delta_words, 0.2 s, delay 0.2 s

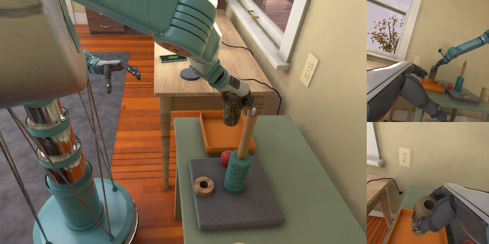R 198 510 735, 10 90 43, 97 0 -22, 48, tips 16 15 124, 21 77 125, 3 78 125. L -203 518 828, 48 36 -80, -86 36 -36, 96, tips 15 12 123, 21 -106 124, 4 -106 125. Base. Camera 674, 3 64 76, 100 -4 0

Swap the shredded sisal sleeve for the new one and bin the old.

R down 30 near 1 close 15t503539488i499475494m501485496 L right 0
